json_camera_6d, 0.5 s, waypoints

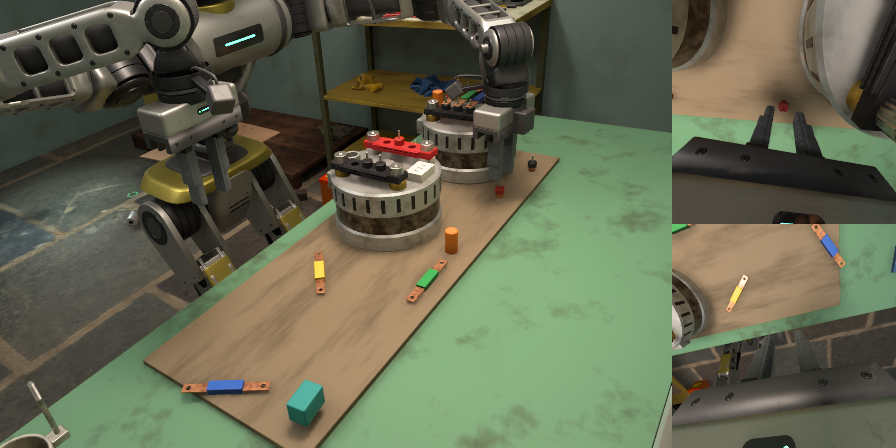R -158 -45 698, 10 85 52, -60 47 -65, 30. L 281 -92 943, 10 85 52, 69 -43 57, 28. Base. Camera 1338, -10 -85 -52
{"right": {"position": [-0.158, -0.045, 0.698], "rotation": [0.792, 0.244, -0.559, -0.601, 0.469, -0.647], "gripper": 0.030}, "left": {"position": [0.281, -0.092, 0.943], "rotation": [-0.712, -0.299, 0.635, 0.694, -0.434, 0.574], "gripper": 0.028}, "base": [0.000, 0.000, 0.000]}

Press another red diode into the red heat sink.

{"right": {"position": [-0.158, -0.045, 0.698], "rotation": [0.793, 0.242, -0.559, -0.600, 0.470, -0.648], "gripper": 0.030}, "left": {"position": [0.281, -0.081, 0.949], "rotation": [-0.712, -0.298, 0.636, 0.694, -0.435, 0.573], "gripper": 0.028}, "base": [0.000, 0.000, 0.000]}
